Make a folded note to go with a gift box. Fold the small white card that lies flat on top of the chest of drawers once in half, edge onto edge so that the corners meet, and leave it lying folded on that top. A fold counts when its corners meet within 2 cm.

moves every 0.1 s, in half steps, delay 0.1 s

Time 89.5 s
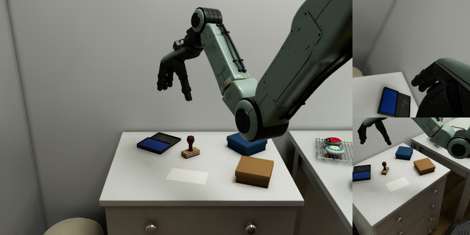C522 R499590531500600500437500578115t519487648i527625649m505626650r484626645e549577443

hold
R505506493500496500500t500503501i500496501m500496500r500496500
R510514485500490500500t500507501i500493501m500493500r500493500
R519526474499484499500t500510501i500490501m500490500r500490500
R527536464499476499500t500511500i500490500m500489500r500490500
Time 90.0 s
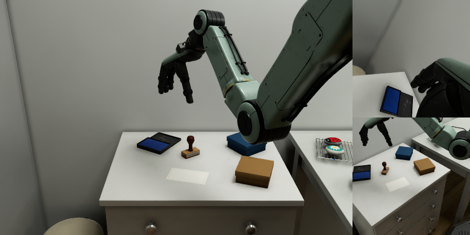C522 R501592529500600500433500574108t520492649i527619650m505621650r484621645e551578441

R530546456497472500500t500510500i500490500m500489500r500489500
R530550456496472498500t500511500i500490500m500489500r500489500
R528554457497472497500t500511500i500490500m500489500r500489500
R528560460497472497500t500501500i500501500m500499500r500495500
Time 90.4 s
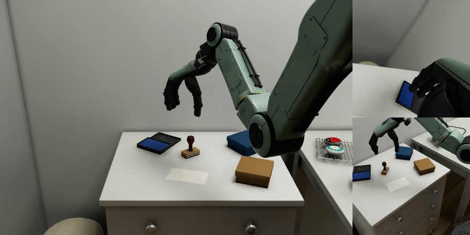C522 R507603520502600499419502559081t520506649i527606650m505607650r484607645e556583435

R527564461497474500500t500508500i500497500m500498500r500496500
R527568464497474500500t499500500i500500499m500498500r500499500
R524570467497476497500t500503500m500495500r500496500
R519574471497478497500t500502500i500497500m500495500
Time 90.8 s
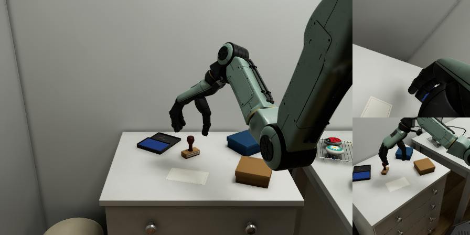C522 R513617511503600498409504541072t519511649i527603650m505602650r484602645e561587427

R516576477499480499500t501506500i500496500m500499500r500498500
R515576481499482499500t501516499i500490500m500496499
R510564485499486499500t500501500i500498500m500499500
R506544492500492500500
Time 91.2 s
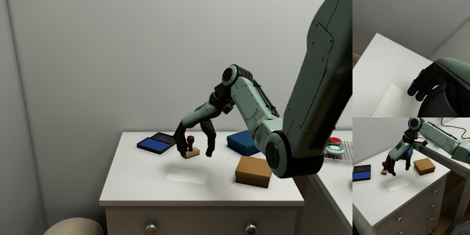C522 R517634506505600497404505527057t520521649i527596650m505598649r484599645e563589422

R502522496t499492500
hold
hold
hold
hold
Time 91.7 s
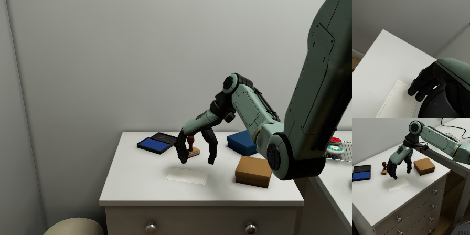C522 R517638505505600497403505525066t519514649i527598650m505598650r484599645e564589421

R504520502
R506540503
R504548502
R503546500
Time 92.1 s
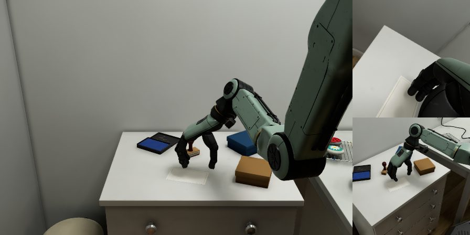C522 R518644506505600497403505525066t519514649i527598650m505598650r484599645e564590421

R503536500
R500524500
R500512500
hold
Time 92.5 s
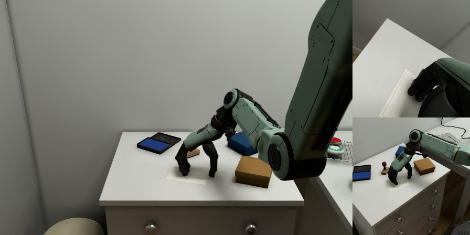C522 R518650506504600497403505525065t519514649i527598650m505598649r484599645e564590421

hold
R499506490499508499500m500502501
R495506480500518497500
R490506466500528497500
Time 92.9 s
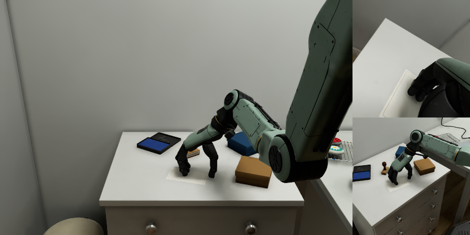C522 R518650505504600498404504529066t519514649i527598650m505598649r484599645e564590420

R489506456499534499500m500502501
R486508453499536499500
R485508454499538499500
R485508454497538500500
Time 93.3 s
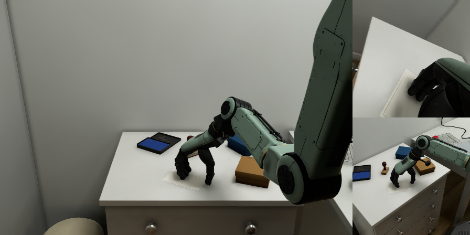C522 R515650497503600497415504552066t519513649i527598650m505599650r484599645e566593406

R485508454497538500500
R483508456497538497500
R483508456497538497500
R482508457497536500500
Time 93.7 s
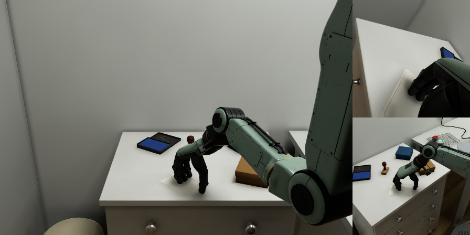C522 R511650488502600497434504575066t519513649i527599650m505599650r484599645e569595393

R482508457497536500500
R482508460496538498500
R482508460496538498500
R480508461496538498500m500500501
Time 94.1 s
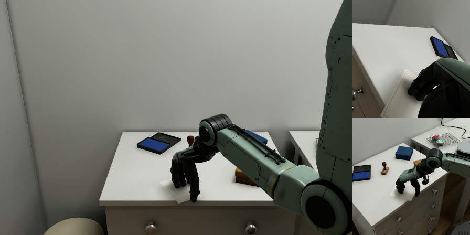C522 R507650479501600496457504590067t519513649i527599650m505600650r484599645e573595386

R480508461497538500500
R482508463500538500500m501499501
R483510464503536500500
R484514468510532499500m501498501
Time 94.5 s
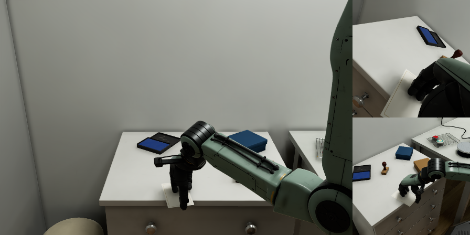C522 R503650472499600498484502599067t519513649i527599650m505600650r484599645e575595385

R487518471520524501500m500498501
R494520479528512501500m500497501
R499522487531504498500
R500522492528502498500
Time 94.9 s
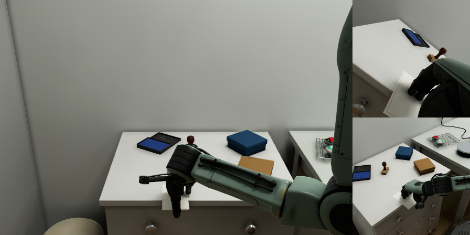C522 R501652468500598518499482598067t519513649i527599650m506601650r484599645e579594384

R500518494521500499500m500496500
R502514496511500500500
R501510499m499495500
hold
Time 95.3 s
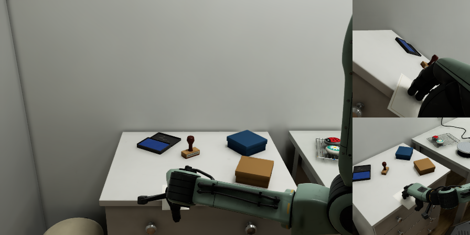C522 R501654468500595533499468595067t519513649i527599650m506601650r484599645e581594384

Rm500494499
R503506500
R503500500m500494499
R501494499m500494500
R501494501
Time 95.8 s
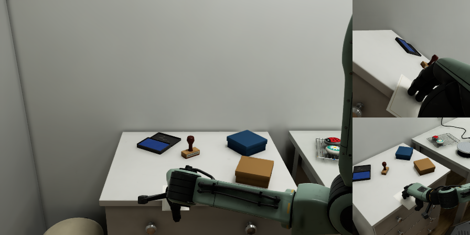C522 R501654468500595532499468595065t519513649i527599650m505596650r484599645e582594384

R500496503m500501500
R500504503m500504500
R499512501
Rm500503500
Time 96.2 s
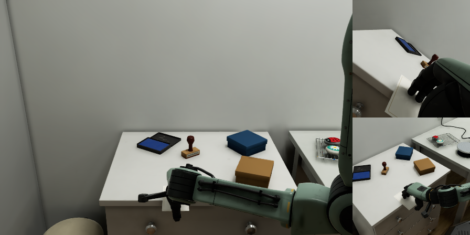C522 R501654468500595531499469595065t519513649i527599650m505597649r484599645e582594384

R500508500
hold
Rm500501501
Rt502509500
Rt502517501
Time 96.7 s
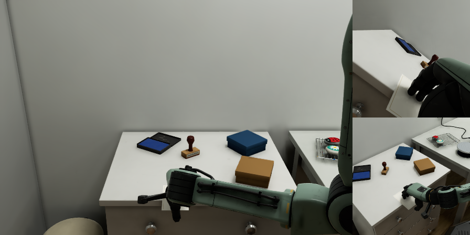C522 R501654468500595532499468595066t519513649i527599650m505599649r484599645e581594384

Rt502522499
Rt503527494
Rt504527493
Rt504526491
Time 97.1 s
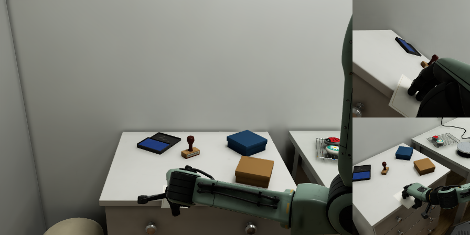C522 R501654468500595532499468595044t522536648i527599650m505599649r484599645e581594384

Rt504523491
Rt504521490
Rt504518491
Rt503516491
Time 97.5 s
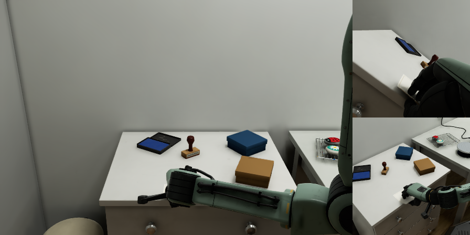C522 R501654468500595532499468595015t527566637i527599650m505600649r484599645e581594384

Rt502513493
hold
hold
hold
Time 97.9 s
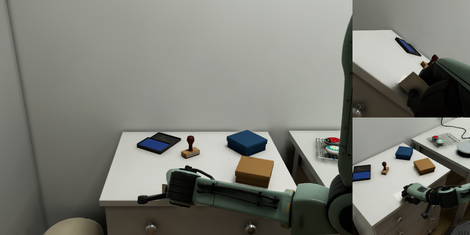C522 R500654468500595532499468595001t529580630i527601650m505600649r484599645e581594384

R501502501487500501500
R503498503476500501500
R501494507467500500500
R501492510463500501500
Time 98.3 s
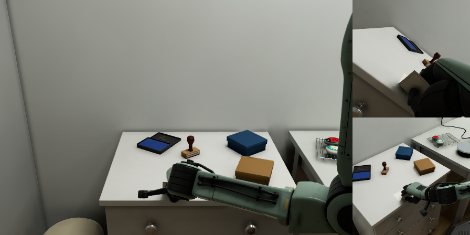C522 R501653468500597525499475597000t529582629i527601650m505600649r484599645e580594384

R502492511460500501500
R502492514457500501500
R501492516457500501500
R501494518459500500500
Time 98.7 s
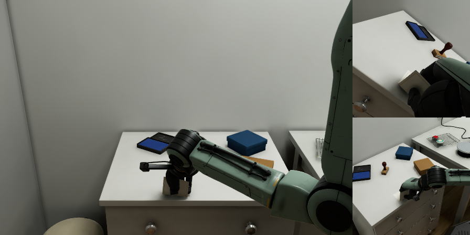C522 R501650470499600498499502600000t529582629i527600650m505598649r484599645e573595387

R501496521459500500500
R501496524459500500500
R501498521465500500500
R502500517472500499500
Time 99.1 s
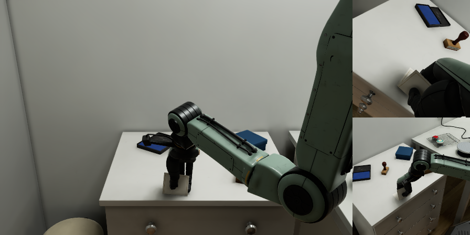C522 R501648473498595470499530595000t529582629i527597650m505597649r484599645e563594398

R503502509483500499500
hold
hold
hold
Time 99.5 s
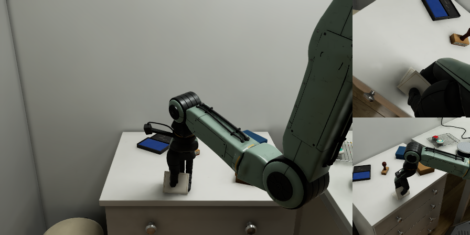C522 R501647475498591459499541591000t529582629i527597650m505597649r484599645e559593404

R500508497506500497500t490442519i500487500m500488500r500488500
R502510493514500498500t488421518i500489500m500490500r500492500
R500512489521500499500t489423512i500494500m500496500r500498500
R500510489528500501500t496462500i500506500m500508500r500507500
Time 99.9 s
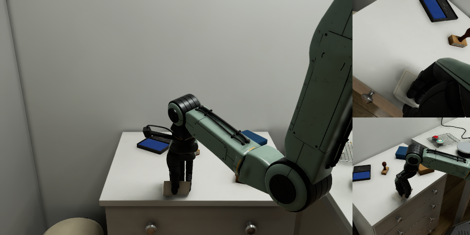C522 R501648475499593464499536593031t522539647i527588650m505589650r484591646e561594401

R500510489531500501500t500497500i500511500m500510500r500508500
R500512489530500500500t502511501i500512500m500509500r500505500
R500514492526500498500t502511501i500511500m500508500
R500512494518500499500i500509500m500506500
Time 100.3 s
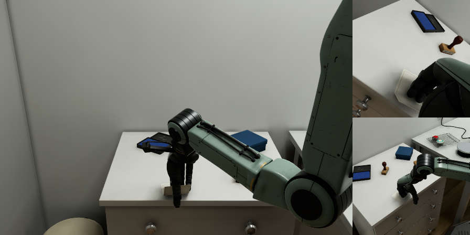C522 R501649473498599486499514599069t518507648i527595650m505596649r484599646e568595392

R502502496510500499500i500507500m500504501
R500492500503500500500
R500488511i500499500m500499501
R501490524i500496500m500497500
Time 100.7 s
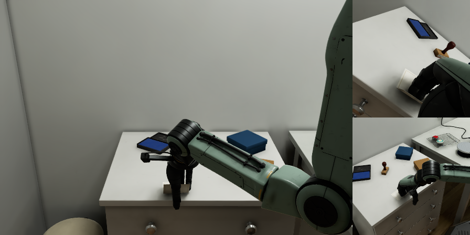C522 R501649473499600495499505600071t520513648i527603650m505602650r484599646e571595389

R500494538
R500498547i500497500
R500502535
R499504520
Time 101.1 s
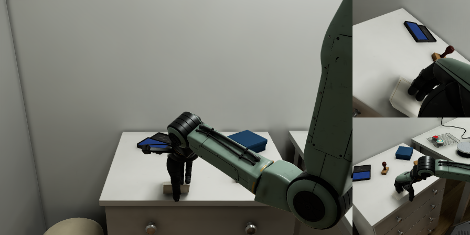C522 R501648481499600495499505600067t520513648i527599650m505599650r484599646e567595393

R501504507
hold
hold
hold
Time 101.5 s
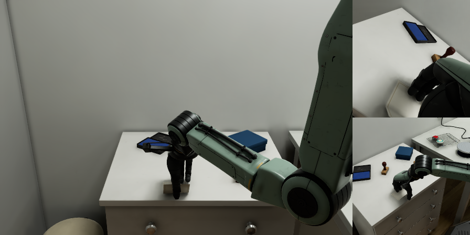C522 R501649483499600495499505600067t520513648i527599650m505599650r484599646e566595394

R501510501500494500500
R504516504500488500500
R504510504492490500500
R503502503483496499500
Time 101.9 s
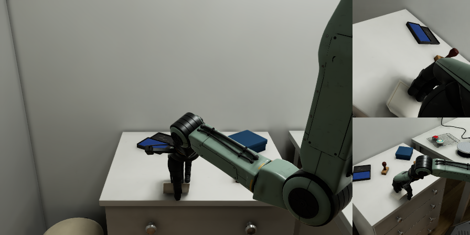C522 R501650484499600494493506600066t520513648i527599650m505597649r484599646e566595394

R500500506476500498500
R500498508470500497500
R501498507469500499500i500500501m500502501
R501498507469500499500
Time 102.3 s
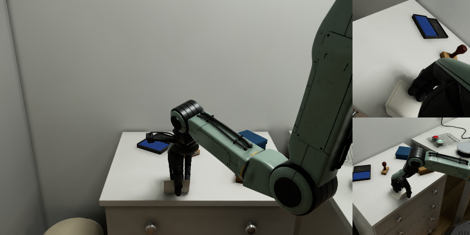C522 R501648485500597477493523597066t520513648i527598649m505598649r484599646e562594400

R500498506468500497500
R500500506468500497500
R500502506472500496500i501500500
R501502504477500496500m501501500
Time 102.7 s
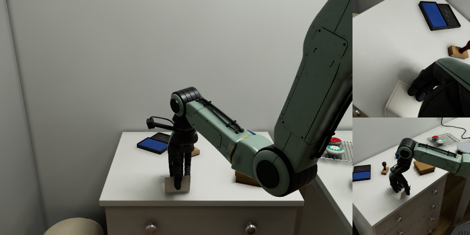C522 R501646486501591458493542590066t520513648i527598650m505599650r484599646e556591411

R500504500485500498500i501502500
R500504497
Ri500503500
Rm500502500
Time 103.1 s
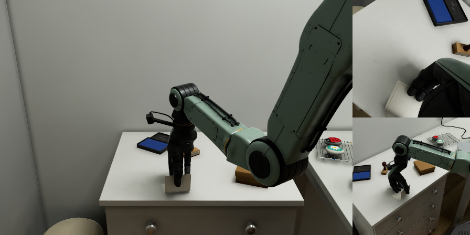C522 R501646486501587451494549587066t520513648i528597650m506599650r484599646e553589417

Rt501509500
Rt501517501
Rt502521499
Rt502523497
Rt503524496
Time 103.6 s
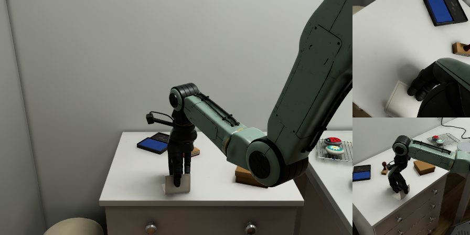C522 R501646486501587451493549587052t521527649i528598650m506599650r484599646e553589417

Rt503521496
Rt503519496
Rt503519494
Rt503516494
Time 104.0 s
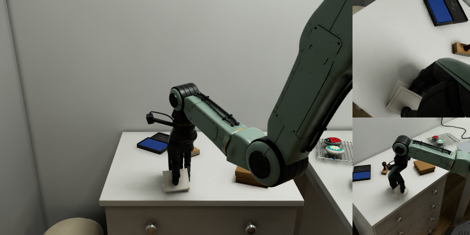C522 R501646486501587451493549587027t524552645i528598650m506599650r484599646e553589417

hold
hold
hold
R502510493511500500500
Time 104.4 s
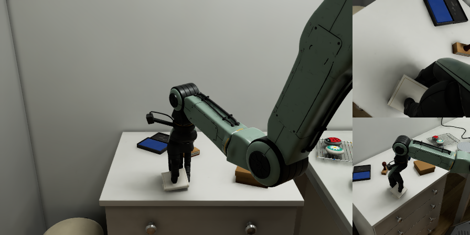C522 R501646486501587451493549587014t527566640i528598650m506599650r484599646e553589417

R502514487525500501500
R502514485531500501500
R502516485531500501500
R502516487531500501500
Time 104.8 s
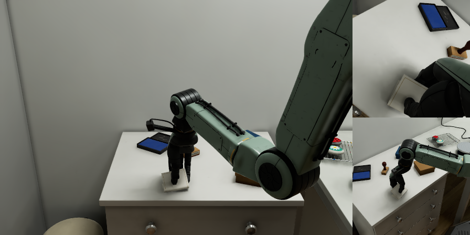C522 R501647485501594465493535594014t527566640i528598650m506599650r484599646e557592408

R502518490531500501500
R502518490530500500500
R500520489528500501500
R502520490530500503500
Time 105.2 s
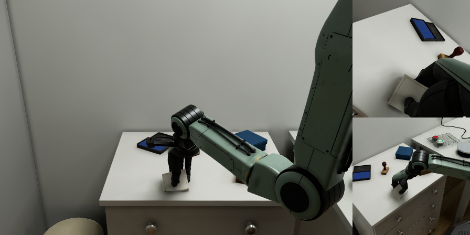C522 R501649484500599489492511599013t527567640i528599650m506600649r484599646e565594396

R500518492528500501500
R500512497510500499500
R500506503489500500500
R500500506476500501500
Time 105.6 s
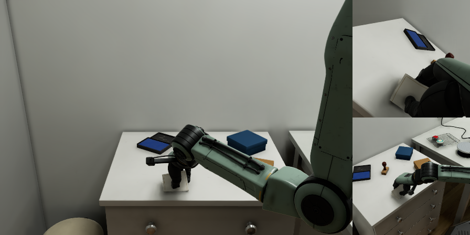C522 R501651483499600507492493599013t527569639i528600650m506600650r484599646e570595390

R501498507472500499500
R501498507468500497500
R500498506468500497500
R500500506472500499500
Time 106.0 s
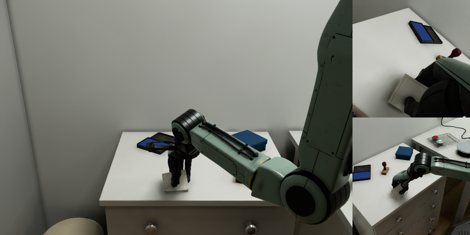C522 R501649484499599488492511599014t527567639i528601650m506600649r484599646e565594396

R501502504476500498500
R500504500485500498500
hold
hold
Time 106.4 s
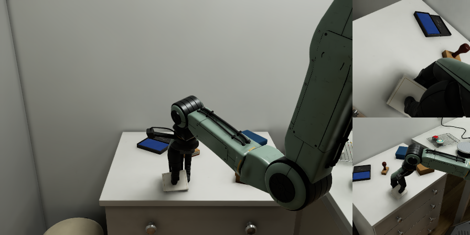C522 R501648485500597474492526596014t527568639i528600650m506600650r484599646e560593403

R500508500t491447509i500486500m500487500r500490500
R501508507t490438508i500487500m500488500r500494500
R499508514t493454506i499493500m500494500r500499500
R498504518t498481500i499504500m500507500r500506500
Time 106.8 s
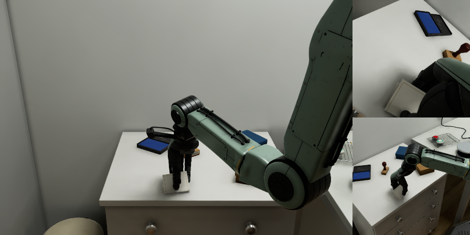C522 R501648486500596473492527596042t521529648i528590650m506591650r484593646e560593404

R499502517t501499500i500509500m500510500r500506500
R499500514i500510500m500511500
R500492506501500499500i500509501m500509501
R500484503504500499500i500508501m500507501
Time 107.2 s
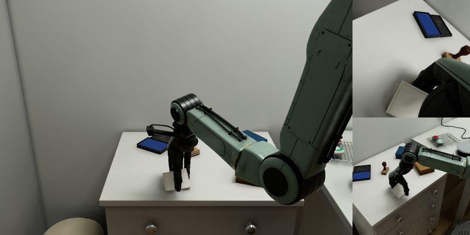C522 R501648489500596473492527596064t519512648i527594649m505596649r484599646e558592407

R498480513510500502500i500503500m500501500
R498480524513500502500i500499500m500497500
R501472521517500501500
R500458511520500501500
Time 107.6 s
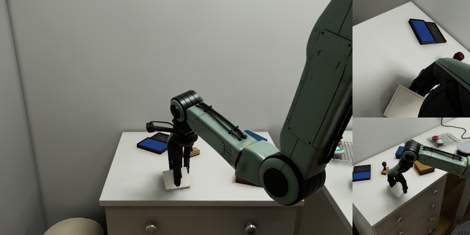C522 R501644492500598479492521597069t519513648i527600650m505601650r484599646e558593406

R499448499520500501500
R500448489517500501500
R502468490510500502500
R500490497503500500500
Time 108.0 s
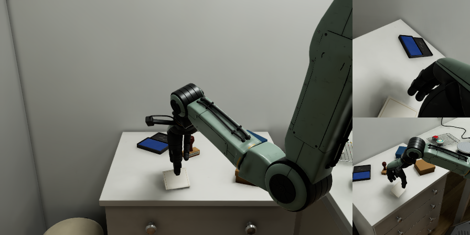C522 R501634493499600493492506599067t519513648i527599650m505599650r484599646e561594402

hold
hold
Rm500510500
Rm500512501
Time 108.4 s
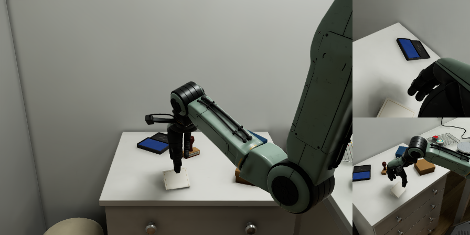C522 R500633493499600495492505600067t519513648i527599650m505599650r484599646e561594401

Rm500513501
Rm500513500
Rm500513499
Rm500513499
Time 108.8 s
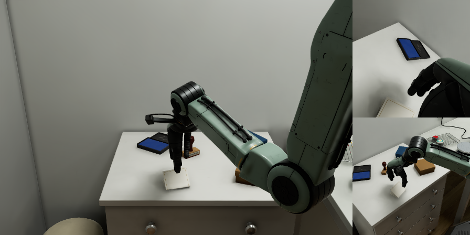C522 R501633493499600495492505600074t519513648i527599650m505614651r484599646e561594401

Rm500513498
Rm500513497
Rm500513497
Rm500511497
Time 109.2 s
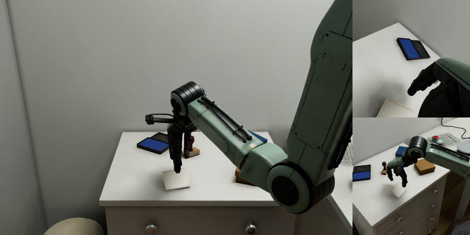C522 R501633493499600495492505600083t519513648i527599650m505631649r484599646e561594401

Rm500508498
Rm500507499
R500500497m500505499
R498502477500494503500m500505499
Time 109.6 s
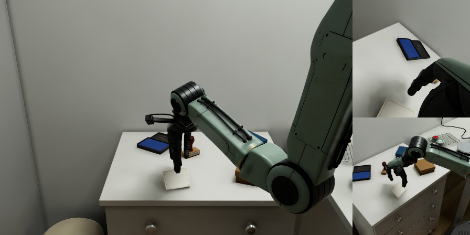C522 R501633493499600495492505600089t519513648i527599650m505644646r484599646e561594401

R497504456500488506500m500505499
R498512439498484507500
R497520432498482507500
R497524440498484507500
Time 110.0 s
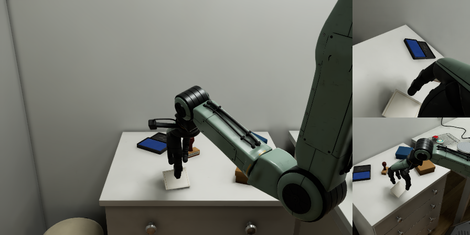C522 R500634485496600494484505599093t519513648i527599650m505650645r484599646e566595395

R496524457498488507500
R498522477
R499522493
R498520504
